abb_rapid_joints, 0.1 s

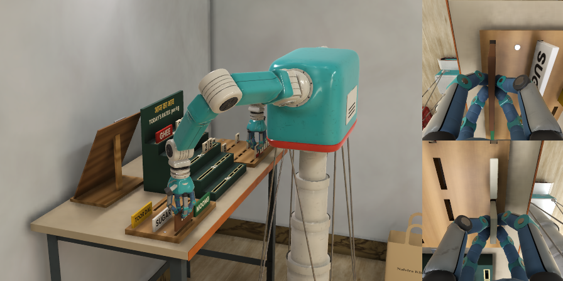R joints 52 70 -83 126 -117 67 116, 314 -297 843, 0 1 -100, -72 69 1, 9, tips 0 -10 123, 13 0 123, 0 12 123, -11 0 122. L joints 69 93 -111 115 -100 44 83, 305 479 853, 0 0 -100, 70 72 0, 9, tips 0 10 123, 12 0 123, 0 -13 122, -10 0 123. Torso joints 506. Base. Camera -454 2049 1618, 37 -88 -29, -92 -38 -1
T_ROB_R: MoveAbsJ [52.4,70.3,-82.9,125.7,-116.7,67.2,115.6], vmax, fine, tool0;
T_ROB_R: g_MoveTo 9.1;
T_ROB_R: Set_thumb [0.0,-10.0,122.7];
T_ROB_R: Set_index [13.1,0.0,122.8];
T_ROB_R: Set_middle [0.0,12.5,122.9];
T_ROB_R: Set_ring [-10.7,0.0,122.4];
T_ROB_L: MoveAbsJ [68.8,93.3,-110.9,115.0,-99.6,43.6,83.3], vmax, fine, tool0;
T_ROB_L: g_MoveTo 8.9;
T_ROB_L: Set_thumb [0.0,9.8,122.5];
T_ROB_L: Set_index [12.2,0.0,122.6];
T_ROB_L: Set_middle [0.0,-12.5,122.0];
T_ROB_L: Set_ring [-9.9,0.0,122.6];
Set_torso [506.4];
Set_base [0.0,0.0,0.0];

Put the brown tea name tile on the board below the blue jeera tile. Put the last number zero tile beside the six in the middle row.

T_ROB_R: MoveAbsJ [54.6,70.5,-81.4,127.1,-113.8,69.5,116.1], vmax, fine, tool0;
T_ROB_R: g_MoveTo 0.0;
T_ROB_R: Set_thumb [0.0,5.8,113.1];
T_ROB_R: Set_index [-10.3,0.0,108.3];
T_ROB_R: Set_middle [0.0,-12.0,107.4];
T_ROB_R: Set_ring [10.5,0.0,107.8];
T_ROB_L: MoveAbsJ [73.0,96.0,-108.0,119.7,-97.1,50.0,84.3], vmax, fine, tool0;
T_ROB_L: g_MoveTo 0.0;
T_ROB_L: Set_thumb [0.0,-5.6,113.2];
T_ROB_L: Set_index [-11.1,0.0,107.4];
T_ROB_L: Set_middle [0.0,9.3,108.2];
T_ROB_L: Set_ring [12.8,0.0,107.4];
Set_base [0.1,0.0,0.0];
